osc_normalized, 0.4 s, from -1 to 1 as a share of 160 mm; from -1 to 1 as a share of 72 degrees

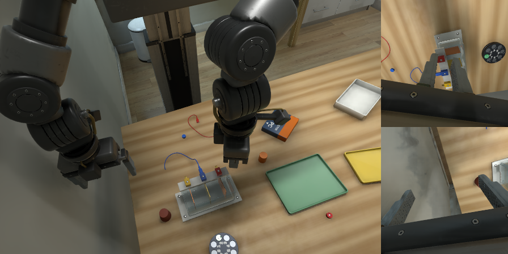R 509 -262 156, 0 0 -100, 0 100 0, 110. L 552 42 166, 0 0 -100, 93 -36 0, 24. Base. Camera 795 -75 637, -61 7 -79, 24 97 -10

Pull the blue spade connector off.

[0.000, 0.000, 0.000, 0.000, 0.000, 0.000, -1.00, -0.148, -0.294, 0.016, 0.002, -0.001, -0.531, 0.57, 0.000, 0.000, 0.000]
